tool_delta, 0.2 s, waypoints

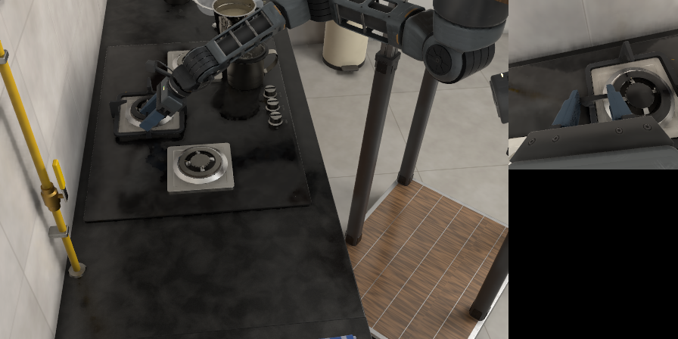R -285 991 1195, -69 72 -7, -10 0 99, 49. Camera 1058, 0 70 71, 100 0 0

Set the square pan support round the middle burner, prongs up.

R497500503499501499490
